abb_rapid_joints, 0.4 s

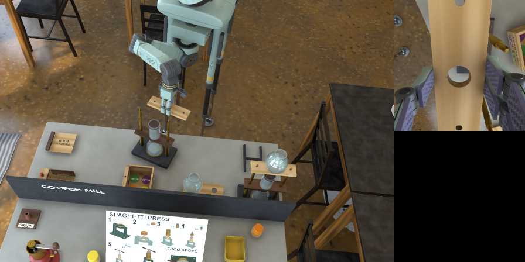R joints 40 124 -72 79 -57 111 -33, 699 77 370, 0 0 -100, 100 -9 0, 55. Torso joints 618. Base. Camera 1743 442 1730, -57 -12 -81, -32 95 8
MoveAbsJ [39.9,124.3,-71.8,79.4,-57.2,111.1,-33.3], vmax, fine, tool0;
g_MoveTo 55.2;
Set_torso [618.3];
Set_base [0.0,0.0,0.0];

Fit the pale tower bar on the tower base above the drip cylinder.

MoveAbsJ [39.4,123.1,-73.6,73.2,-60.4,112.7,-40.1], vmax, fine, tool0;
g_MoveTo 44.4;
Set_base [0.3,-0.2,0.0];
